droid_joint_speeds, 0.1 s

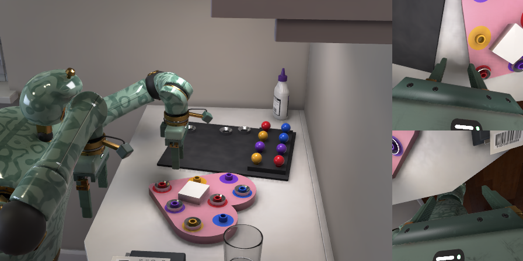R joints 155 48 -81 123 -91 133 -144, 369 -184 159, 0 0 -100, 0 -100 0, 110. L joints 130 40 -80 110 -118 133 23, 502 161 68, 0 1 -100, -4 -100 -1, 51. Torso joints 100. Base. Camera 713 -1133 808, -11 89 -44, 99 12 -1

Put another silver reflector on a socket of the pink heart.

[0.00, 0.00, 0.00, 0.00, 0.00, 0.00, 0.00, 0.00, 0.13, 0.55, -0.26, -0.16, -0.10, -0.02, -0.57, 0.48, 0.000, 0.000, 0.000, 0.00]
